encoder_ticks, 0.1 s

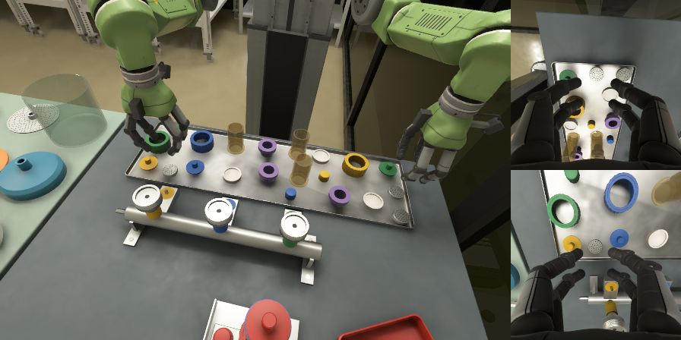R joints -5 -15 64 56 132 132 41, 491 -159 102, 0 0 -100, -10 99 0, 36, tips 18 -26 147, 18 26 147, -18 26 147, -18 -26 147. L joints 28 -33 75 61 133 130 -70, 392 365 101, 0 0 -100, 99 11 0, 42, tips 18 29 146, 18 -29 147, -18 -29 147, -18 29 147. Torso joints 832. Base. Camera 852 132 518, -63 -14 -76, -27 96 4
1989,1879,2772,2683,3547,3553,2513,36,18,-26,147,18,26,147,-18,26,147,-18,-26,147,2371,1673,2903,2747,3561,3532,1256,42,18,29,146,18,-29,147,-18,-29,147,-18,29,147,832,0,0,2048

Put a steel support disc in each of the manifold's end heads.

1989,1885,2753,2686,3560,3534,2525,30,18,-21,147,18,21,147,-18,21,147,-18,-21,147,2371,1680,2883,2748,3572,3514,1268,37,18,24,146,18,-24,147,-18,-24,147,-18,24,147,832,0,0,2048
